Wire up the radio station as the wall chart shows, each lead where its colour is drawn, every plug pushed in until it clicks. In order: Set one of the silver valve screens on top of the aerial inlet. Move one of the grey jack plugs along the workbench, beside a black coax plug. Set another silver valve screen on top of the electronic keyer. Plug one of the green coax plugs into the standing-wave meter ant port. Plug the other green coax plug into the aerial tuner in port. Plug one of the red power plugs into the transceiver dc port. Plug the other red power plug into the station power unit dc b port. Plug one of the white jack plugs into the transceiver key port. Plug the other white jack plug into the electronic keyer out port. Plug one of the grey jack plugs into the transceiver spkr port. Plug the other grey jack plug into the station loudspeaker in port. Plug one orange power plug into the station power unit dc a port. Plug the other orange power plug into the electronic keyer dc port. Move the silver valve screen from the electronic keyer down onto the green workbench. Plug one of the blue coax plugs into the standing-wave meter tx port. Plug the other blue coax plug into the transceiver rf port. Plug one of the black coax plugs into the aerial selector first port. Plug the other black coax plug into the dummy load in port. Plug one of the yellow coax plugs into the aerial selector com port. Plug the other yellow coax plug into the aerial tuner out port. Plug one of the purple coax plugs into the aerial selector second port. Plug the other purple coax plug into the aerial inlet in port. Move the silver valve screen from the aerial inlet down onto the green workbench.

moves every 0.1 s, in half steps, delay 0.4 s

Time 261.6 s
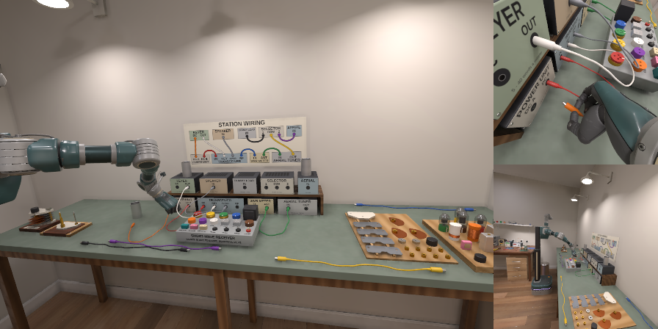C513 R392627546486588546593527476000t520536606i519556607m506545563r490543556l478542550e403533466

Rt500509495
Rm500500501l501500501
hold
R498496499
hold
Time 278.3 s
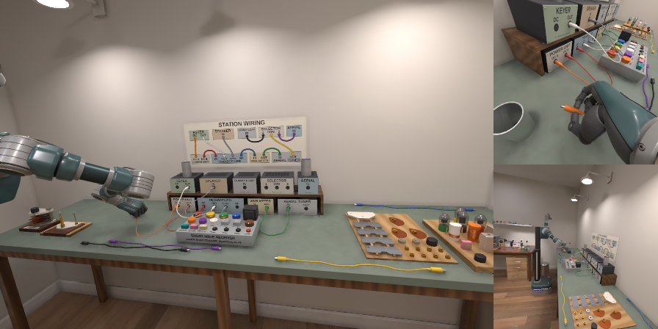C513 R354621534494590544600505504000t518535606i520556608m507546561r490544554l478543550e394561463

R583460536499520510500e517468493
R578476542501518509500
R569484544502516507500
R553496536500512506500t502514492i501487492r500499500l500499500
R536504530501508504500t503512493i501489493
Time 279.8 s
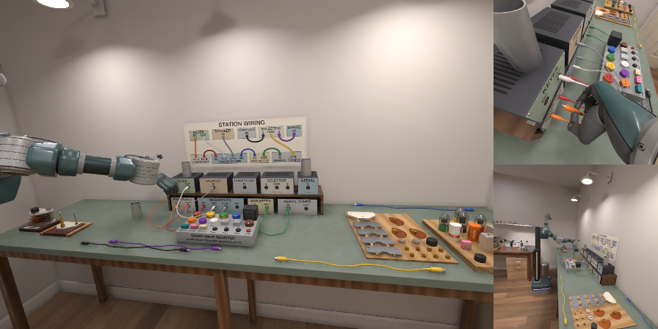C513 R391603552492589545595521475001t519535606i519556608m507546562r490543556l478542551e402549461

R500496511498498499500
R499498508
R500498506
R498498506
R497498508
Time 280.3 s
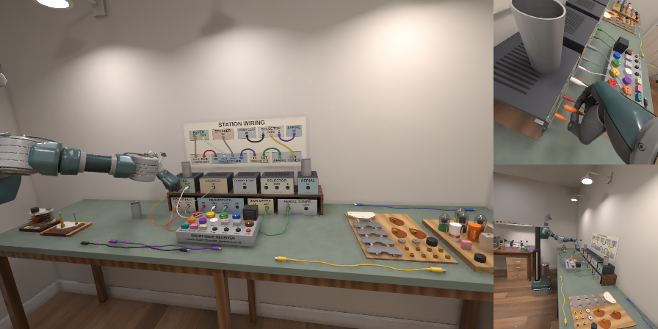C513 R392602558487593533596521480001t519535606i519556608m507546562r490543556l478542551e398547467

hold
Rt502513492i503488492
Rt502516491i503485491
Rt503519489i504483489
Rt503521486i505480486
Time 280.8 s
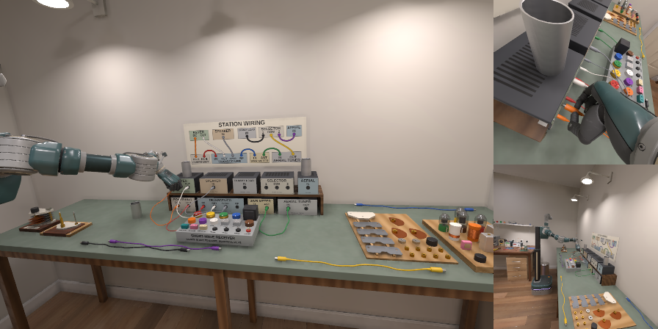C513 R393602560487593533596520480000t519535606i519556608m507546562r490543556l478542551e397547469

Rt503523484i505478483
Rt504524483i506478482
hold
Rt504525482i506477481
R496498505i506476481
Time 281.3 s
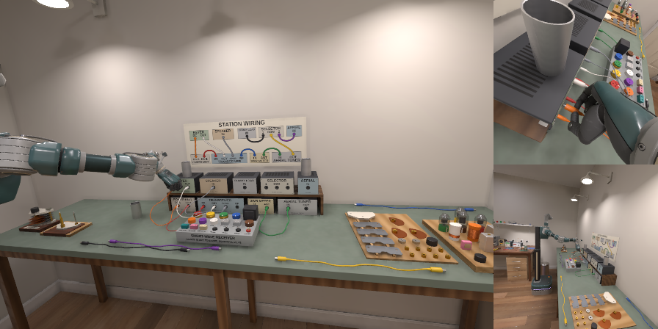C513 R393602560487593533596520480000t518536606i519556608m507546562r490543556l478542551e397547469

R497496509t504525481i506476480
R497496514
R497496514
R497496516
R495494520
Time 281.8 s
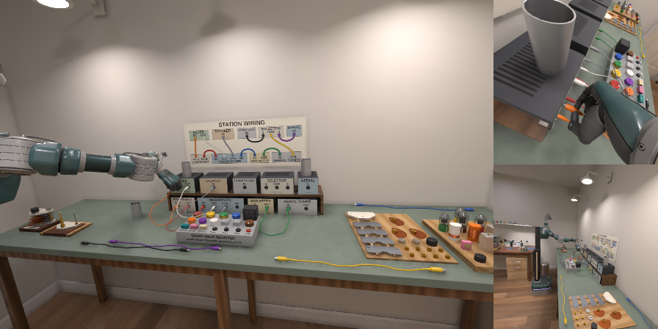C513 R392602560487593533596520480000t519536605i519556608m507546562r490543556l478542551e396547469

hold
R495496513
Rt503524482
hold
Rt503522484i505477482
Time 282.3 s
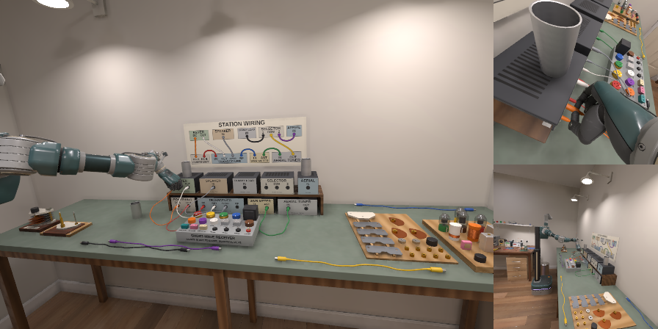C513 R393602562487594533596520480000t518537605i519556608m507546562r490543556l478542551e395547471

R496498505t502511494i503488493
R500498500t501500500i500499500
R499500497t501499500i500501500e508490494
R498500499t501498500i500501500e505492498
Rt501498500i500501500
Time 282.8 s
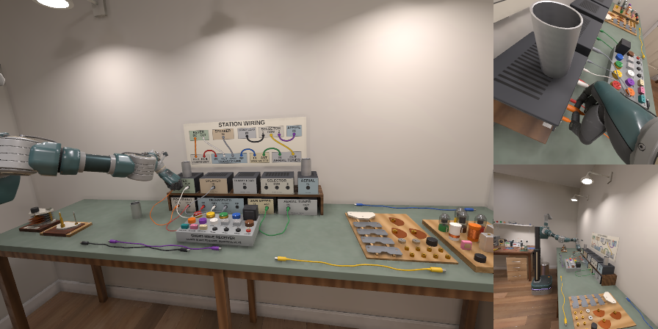C513 R393602562487594533596520480000t517537605i519556608m507546562r490543556l478542551e394547472

Rt500496500i500502499
Rt499492501i499507499m500499505r500498504l501498504
Rt499495501i499508499m500499506r500499504l500499503
Rt500498501i500504500m500498508r500498507l501498506
Rm500499507l500500503
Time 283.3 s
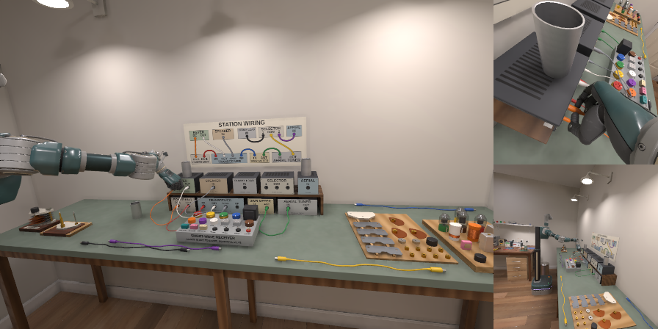C513 R393602563487593533596520481003t518534605i518559608m507546562r490543556l478542551e396546471

Rr500500504l500500503
R498498495i500499500m500500503r500500502l500500502
Rr500500502
Rr500500502
R499498497l501500501
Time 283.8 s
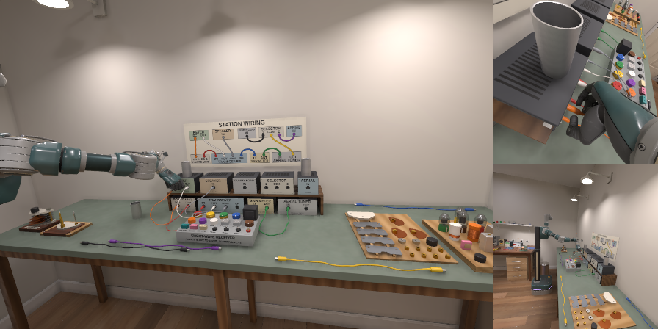C513 R393602562487593533596520481011t517529606i518566608m507543572r490540563l478540556e396546471

Rr500500501
R498490495500498500500t499496500i499504500l501500501
R500470483496488499500t499490500i499510500
R502448471494476498500t498487503i498514503
R500438458491462497500t497484510i498516511
R496438450487452495500t498485514i498513514
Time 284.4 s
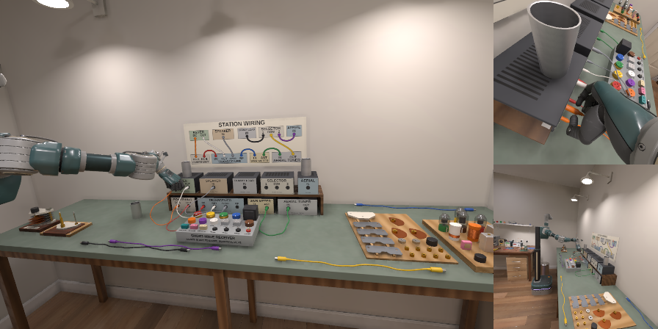C513 R393602562487593533596520481010t518529606i518565607m507543574r490541566l479539559e396546470

R493440447485446495500
R493442449487446493500t498495505i500503504
R496442450488446492500
R501438454489446490500t501500500e527464452
R510432461489444490500t502500500e524462456
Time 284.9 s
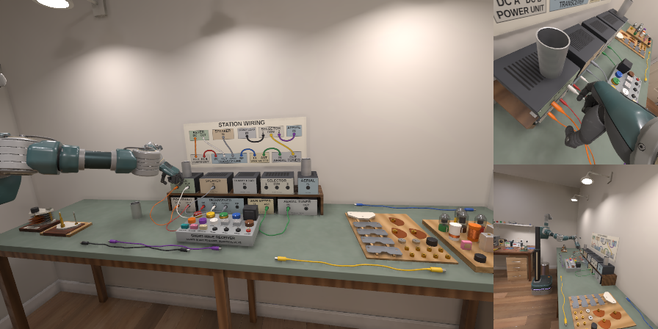C513 R394589552482596521598517508042t514508618i515587620m507543574r490540566l479539559e404540462

R517432476489444488500e519464464
R527436503491446488500
R529442532492446487500t499500500
R528456554494446487500
R521468567495446485500
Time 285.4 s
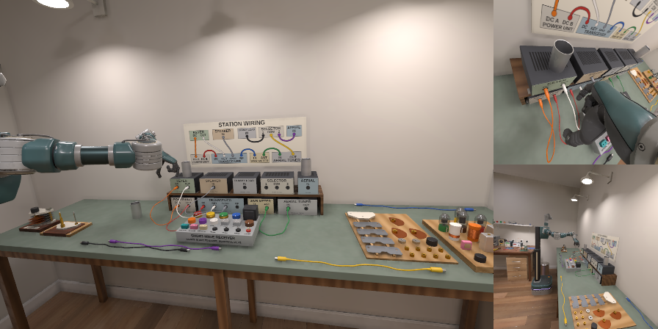C513 R395573541484599503585512552045t515506621i515588622m507543574r490540566l479539559e412532449

R519476572497446484500
R518478574500444483500
R516482574502444484500
R515484573503446484500
R513488570505450485500
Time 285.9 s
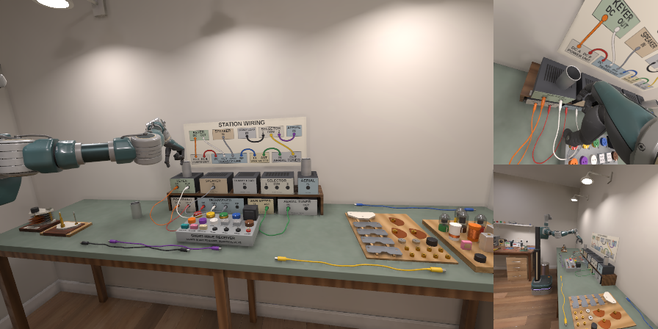C513 R402562552497600493552508585045t514506621i515588622m507543574r490540566l479539559e411527453

R512490562505454487500
R510492550504464489500
R505492534505474493500e476490532
R501496515
hold
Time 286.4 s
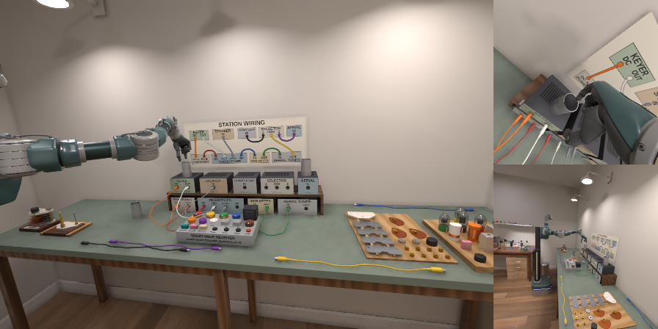C513 R408558571513599497509502600045t514506621i515588622m507543574r490540566l479539559e403525466

R497500497501500498500
R497498497
hold
R498506499
R502524501
